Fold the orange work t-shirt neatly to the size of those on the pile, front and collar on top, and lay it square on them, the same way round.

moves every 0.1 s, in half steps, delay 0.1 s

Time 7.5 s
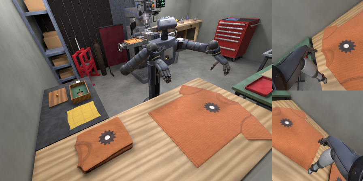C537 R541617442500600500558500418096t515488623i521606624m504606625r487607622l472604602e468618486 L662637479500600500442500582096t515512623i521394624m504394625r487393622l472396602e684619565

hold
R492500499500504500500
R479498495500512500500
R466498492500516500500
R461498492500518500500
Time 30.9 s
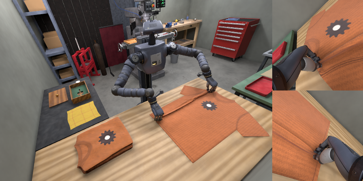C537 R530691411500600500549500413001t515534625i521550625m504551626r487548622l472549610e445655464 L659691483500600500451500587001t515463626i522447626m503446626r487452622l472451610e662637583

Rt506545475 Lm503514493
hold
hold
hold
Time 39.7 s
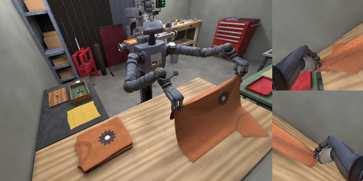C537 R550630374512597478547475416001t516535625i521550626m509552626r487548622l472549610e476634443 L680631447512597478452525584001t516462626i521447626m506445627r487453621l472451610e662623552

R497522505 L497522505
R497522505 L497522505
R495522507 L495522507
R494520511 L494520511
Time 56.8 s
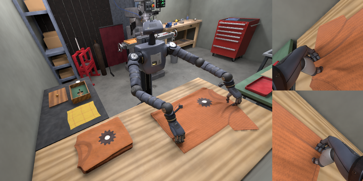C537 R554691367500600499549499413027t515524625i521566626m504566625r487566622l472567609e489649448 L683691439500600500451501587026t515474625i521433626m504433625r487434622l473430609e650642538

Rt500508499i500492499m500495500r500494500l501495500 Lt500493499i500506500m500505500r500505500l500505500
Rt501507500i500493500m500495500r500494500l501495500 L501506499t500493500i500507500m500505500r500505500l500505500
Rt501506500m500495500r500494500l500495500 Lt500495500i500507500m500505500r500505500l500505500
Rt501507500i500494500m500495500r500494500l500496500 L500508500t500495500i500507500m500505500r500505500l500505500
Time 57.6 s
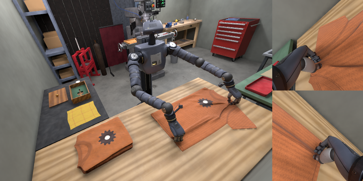C537 R554691367500600499549499413004t515534625i521553626m504554626r487551622l472555609e489649448 L683691439500600499451501587003t515464625i521446626m504445626r487446622l472442609e650642538

R497510500m500493499l500495500 Li500503499m500506499r500505500l500506500
Rt501516496i499494498m500497498 L500506500m500507499l500505500
R497512500t503531488i498486494m501494496 Lt501484495i499508497m500503498
Rt505544477i497478489m501490493 Lt503469487i498516493m501506495
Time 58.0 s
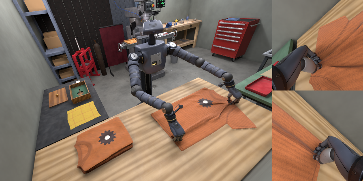C537 R554691367500600499549499413001t515535625i521551626m504551626r487547621l472549609e489649448 L683691439500600500451501587002t515466625i522448626m504450626r487452622l472450610e650642538

Rt506544475i497476488m501488493 Lt505456477i497523488m501510493
L501508499t506457476i497524488
hold
hold
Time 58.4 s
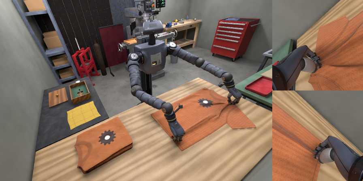C537 R555691367500600499549499413000t515537625i521552626m501551625r487547621l472549609e489649448 L682691439500600500451501587000t515463625i521448626m504448626r487453622l472451610e650642538

Lt506458476
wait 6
L501510499
R497514500
L501508499
R497512497i497475487
hold
hold
hold
R493500504 L498498504
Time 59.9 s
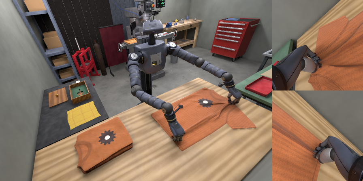C537 R555691367500600499549499413000t515537625i522552626m501551625r487547621l472549609e489649448 L682691439500600499451501587000t515463625i521448626m504447626r487453622l472451610e650642538

R490490509 L497486511
R489480512503502500500 L495476512
R489470512 L495470515
R489468512 L495470515
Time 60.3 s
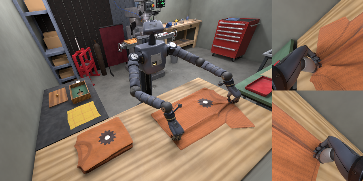C537 R553689369500600500548500413000t515537625i522552626m501551625r487547621l472549609e486649448 L682689441500600500451500587000t515463625i521448626m504447626r487453622l472451610e652642541

R491472514 L494472514501498501500
R489476515 L492474515
R491476516 L491474516
R489476518 L490476519
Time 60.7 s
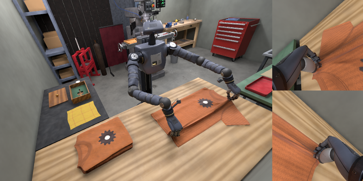C537 R551683372500600500548500412000t515537625i522552626m501551625r487547621l472549609e482649448 L680683444500600500451500587000t515463625i521448626m504447626r487453622l472451610e654640544

R489476518 L490476519
R489476518 L490476519
R489476518 L491476516
R489476518 L492478518
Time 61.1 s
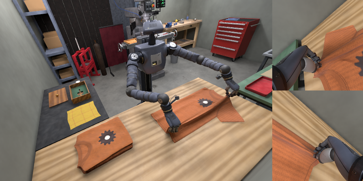C537 R548677376500600500548500412000t515537625i522552626m501551625r487547621l472549609e477649448 L678676449500600500451500587000t515463625i521448626m504447626r487453622l472451610e657639550

R489476518 L489476518
R489476518 L490476519
R490476519 L490476519
R490476519 L490476519
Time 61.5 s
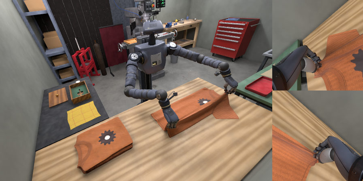C537 R546672380500600500548500412000t515537625i522552626m501551625r487547621l472549609e474648449 L676672452500600500451500587000t515463625i521448626m504447626r487453622l472451610e658638552

R489476518 L492476518
R489476518 L491476516
R489476518 L489476518
R489476518 L490476519
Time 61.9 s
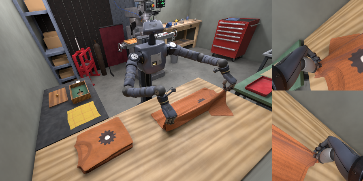C537 R544666384500600500548500412000t515537625i522552626m501551625r487547621l472549609e470647449 L674666456500600500451500587000t515463625i521448626m504447626r487453622l472451610e660636557

R489476518 L489476518
R489476518 L490476519
R489476518 L492476518
R489476518 L492476518e508484515
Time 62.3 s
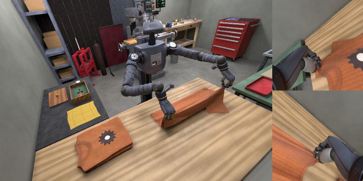C537 R542662388500600500548500412000t515537625i522552626m501551625r487547621l472549609e468646449 L671662460500600500451500587000t515463625i521448626m504447626r487453622l472451610e661635559

R490476519 L489476518
R490476519 L489474518
R489476518 L490476519
R488476519 L489476521
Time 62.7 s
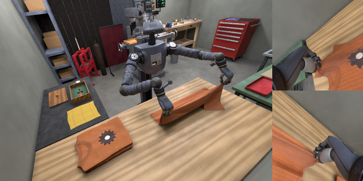C537 R539656392500600500548500412000t515537625i522552626m501551625r487547621l472549609e465645449 L669656464500600500451500587000t515463625i521448626m504447626r487453622l472451610e663632563

R487478522 L487478522
R487480522 L489478523
R487480522 L489478523
R487478522 L486478523
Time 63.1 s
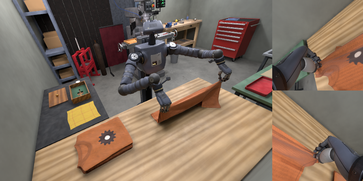C537 R537652396500600500548500412000t515537625i522552626m501551625r487547621l472549609e463644449 L667651469500600500451500587000t515463625i521448626m504447626r487453622l472451610e663631565

R486478523e483486499 L487478522
R486478523 L487480522
R486478523 L486480523
R487478522 L489478523
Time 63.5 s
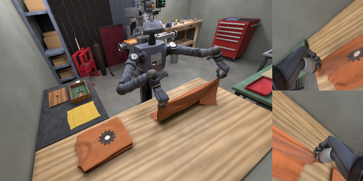C537 R534647402500600500548500412000t515537625i522552626m501551625r487547621l472549609e459641449 L663646474500600500451500587000t515463625i521448626m504447626r487453622l472451610e664628570

R487478522 L489478523
R487478522 L487478522
R489478523 L487478525
R486478523 L487478525
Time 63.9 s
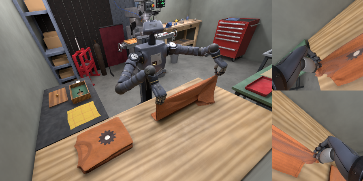C537 R531642407500600500548500412000t515537625i522552626m501551625r487547621l472549609e457640449 L661642479500600500451500587000t515463625i521448626m504447626r487453622l472451610e665626573

R486480523 L487480522
R487482525 L487482525
R486482526e480482502 L486484526
R486484526e473472503 L486484526
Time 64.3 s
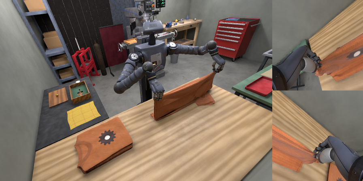C537 R528638412500600500548500412000t515537625i522552626m501551625r487547621l472549609e454637450 L658637484500600500451500587000t515463625i521448626m504447626r487453622l472451610e665625576

R484484525e474476504 L486482526
R484484527e477474504 L484484527
R486486526e473474505 L487486525
R492490515e484482503 L492490515
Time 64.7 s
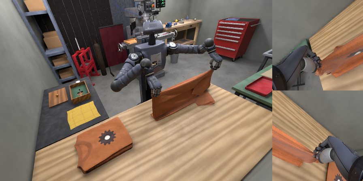C537 R525634418500600500548500412000t515537625i522552626m501551625r487547621l472549609e448632451 L655634490500600500451500587000t515463625i521448626m504447626r487453622l472451610e665623580

L497496505
R499500499
hold
hold
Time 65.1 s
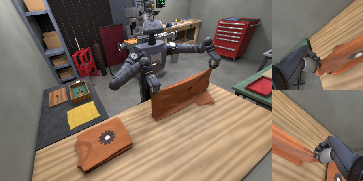C537 R524634419500600501548501412000t515537625i522552626m501551625r487547621l472549609e447631451 L654633492500600500451500587000t515463625i521448626m504447626r487453622l472451610e665622581

hold
hold
hold
hold
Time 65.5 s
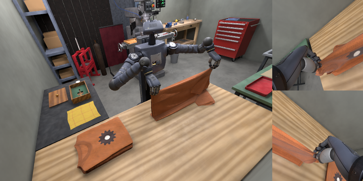C537 R524634419500600501548501412000t515537625i522552626m501551625r487547621l472549609e447631451 L654633492500600500451500587000t515463625i521448626m504447626r487453622l472451610e665622580

R499498501
hold
hold
hold
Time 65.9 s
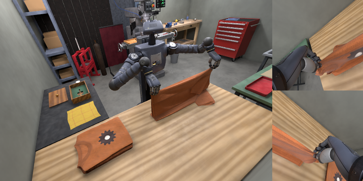C537 R524633420500600501548501412000t515537625i522552626m501551625r487547621l472549609e447631451 L654633491500600500451500587000t515463625i521448626m504447626r487453622l472451610e665622580

hold
R500500500
hold
hold
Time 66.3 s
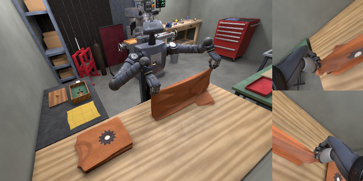C537 R524633420500600501548501412000t515537625i522552626m501551625r487547621l472549609e447631451 L654633491500600500451500587000t515463625i521448626m504447626r487453622l472451610e665622580

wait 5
R500500500 L500500500
R502506496 L503508497
R505514490 L505516493
R506516489500498500500 L505518490499502499500
R509516489 L505518490
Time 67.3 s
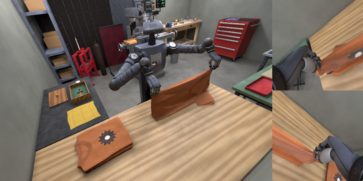C537 R525635419500600501548501412000t515537625i522552626m501551625r487547621l472549609e447632451 L654635491500600500451500587000t515463625i521448626m504447626r487453622l472451610e665623581

R509516486 L508516488500500500500
R509516484 L511516482
R510518481 L511518479
R511518479501500501500 L511518479503500500500
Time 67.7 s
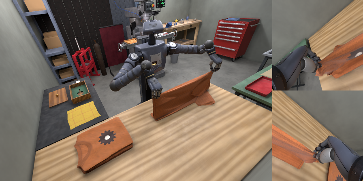C537 R527639415500600501549501413000t515537625i522552626m501551625r487547621l472549609e448633451 L656639488500600500451500587000t515463625i521448626m504447626r487453622l472451610e665625579

R511516479 L511516482
R511516479 L510516481
R510516481 L510516481
R510516481501500501500 L511516482501500501500
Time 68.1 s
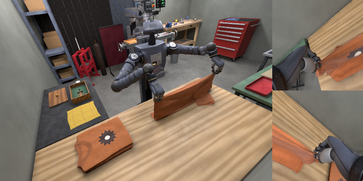C537 R529643411499600502549502413000t515537625i522552626m501551625r487547621l472549609e451635450 L659643483500600501451499587000t515463625i521448626m504447626r487453622l472451610e665627576

R510518481 L511516482
R511518482501500501500 L511518479501500501500
R509518484 L510520481503500500500
R510518481503500500500 L511520482503500500500
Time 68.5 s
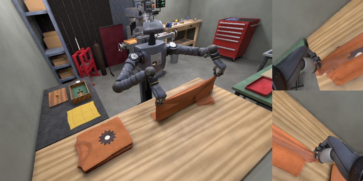C537 R532647406498600503549503413000t515537625i522552626m501551625r487547621l472549609e454637449 L661647478498600503451497587000t515463625i521448626m504447626r487453622l472451610e664629571

R510520481504500502500 L511518482501500501500
R510518481 L511518482501500501500
R511518482501500501500 L510518481503500500500
R509518484501500501500 L511518482503500500500
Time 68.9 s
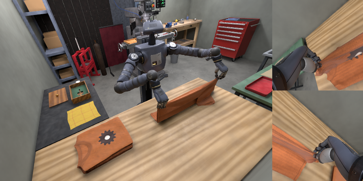C537 R534651402497600505549506413000t515537625i522552626m501551625r487547621l472549609e457638449 L664652474498600505451495587000t515463625i521448626m504447626r487453622l472451610e664631568

R508518482501500501500 L511518482501500501500
R510518481503500500500 L509520484503500503500
R511518482503500500500 L508518482e498500483
R510520481501500501500 L510518481503500500500
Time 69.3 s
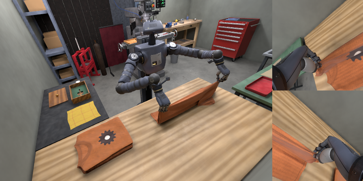C537 R536655399496600507549508413000t515537625i522552626m501551625r487547621l472549609e460639448 L666655471496600507452492587000t515463625i521448626m504447626r487453622l472451610e663632565

R510520481501500501500 L511518482503500500500
R510518481503500503500 L511518482
R509518484 L510520481501500501500
R511520482503502500500 L511522482504500502500
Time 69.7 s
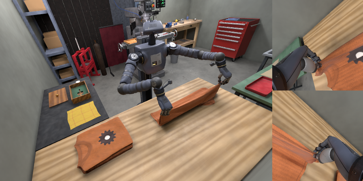C537 R538659394495599509549510414000t515537625i522552626m501551625r487547621l472549609e464640447 L668659467496600508452491587000t515463625i521448626m504447626r487453622l472451610e662633561

R511522482503500500500 L511520482
R510522481501500501500 L510520481503500500500
R510520481503500503500 L510520481
R510520481 L511520482501500501500
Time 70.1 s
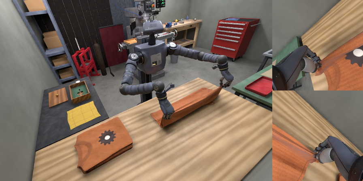C537 R541664391494599511549512414000t515537625i522552626m501551625r487547621l472549609e468641446 L670664463495599511452488587000t515463625i521448626m504447626r487453622l472451610e661634557

R511520482503500500500 L511520482503500503500
R509520484503500500500 L510520481
R510520481501500501500 L510520481503500500500
R510520481501500501500 L511522482503500500500
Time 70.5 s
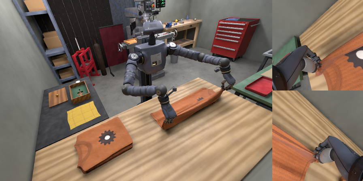C537 R543669387493599513549515414000t515537625i522552626m501551625r487547621l472549609e472641446 L672669459493599513452485587000t515463625i521448626m504447626r487453622l472451610e659635552

R511522482503500503500 L511522482503500500500
R511522482 L511520482
R510520481503500500500 L511520482503500503500
R508520482503500500500 L510520481
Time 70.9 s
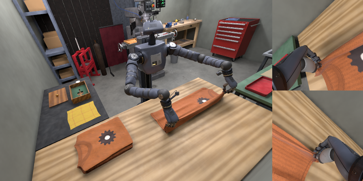C537 R545674382491598515548517414000t515537625i522552626m501551625r487547621l472549609e477642445 L675674455493599515452483586000t515463625i521448626m504447626r487453622l472451610e657636547

R511520482503500503500 L510520481503500500500
R511520482 L511520482503498500500
R511520482501500501500 L509520484
R509522484503500500500 L509522484501500501500
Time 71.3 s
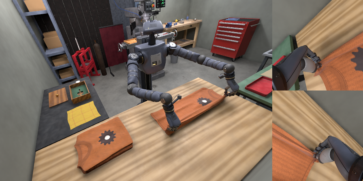C537 R548679378490598518548520415000t515537625i522552626m501551625r487547621l472549609e484641444 L677679450491598517452480585000t515463625i521448626m504447626r487453622l472451610e654636540

R508520485 L507522483
R508520485501500501500 L507520483503500500500
R509522484 L508520485503500500500
R509522484501500501500 L509522484503500500500
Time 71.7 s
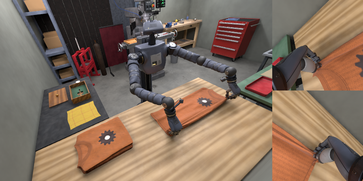C537 R549683375489598519548522415000t515537625i522552626m501551625r487547621l472549609e489640444 L679683447490598519452479585000t515463625i521448626m504447626r487453622l472451610e652636536

R509520484 L509522484503500500500
R509518486501500501500 L508518485501500501500
R503512492 L503512492
R500504497
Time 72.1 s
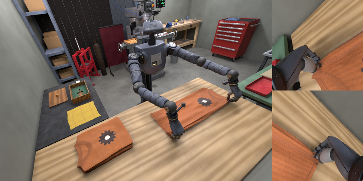C537 R552687371488597521548524416000t515537625i522552626m501551625r487547621l472549609e496638444 L681688443489597521453477585000t515463625i521448626m504447626r487453622l472451610e648636529

hold
hold
hold
hold
hold
